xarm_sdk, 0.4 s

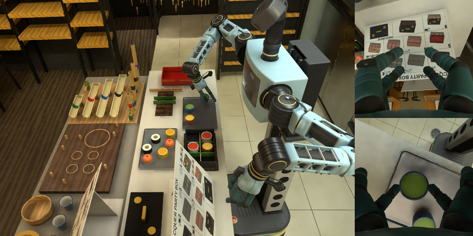R 233 -336 873, -41 -11 -91, -26 96 0, 112, tips 18 -79 124, 19 80 124, -19 33 131, -19 -32 131. L 297 479 1121, 32 -12 -94, 35 94 0, 34, tips 19 25 131, 19 -25 131, -19 -25 131, -19 25 131. Base. Camera 490 948 1898, -5 -73 -68, -99 11 -5
right.set_servo_cartesian([232.5, -335.6, 872.6, 179.8, -24.9, -164.7])
right.set_gripper_position(850)
right.move_thumb(18.1, -79.5, 124.4)
right.move_index(18.6, 80.2, 124.4)
right.move_middle(-18.6, 32.8, 131.2)
right.move_ring(-18.6, -32.2, 131.4)
left.set_servo_cartesian([296.9, 479.2, 1121.3, 180.0, 20.1, 159.8])
left.set_gripper_position(255)
left.move_thumb(18.6, 24.7, 131.0)
left.move_index(18.6, -25.0, 131.1)
left.move_middle(-18.6, -25.0, 131.1)
left.move_ring(-18.6, 25.0, 131.1)
base.move(0.0, 0.0, 0.0)

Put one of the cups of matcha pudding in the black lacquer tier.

right.set_servo_cartesian([278.5, -235.4, 908.3, 179.9, -26.1, -126.8])
right.move_middle(-18.6, 27.3, 130.4)
right.move_ring(-18.6, -26.7, 130.5)
left.set_servo_cartesian([298.4, 480.4, 1120.4, 180.1, 20.1, 159.8])
left.set_gripper_position(258)
left.move_thumb(18.6, 24.6, 130.8)
left.move_index(18.6, -24.9, 131.2)
left.move_middle(-18.6, -24.9, 131.2)
left.move_ring(-18.6, 24.9, 131.2)
base.move(-0.2, 0.0, 0.0)
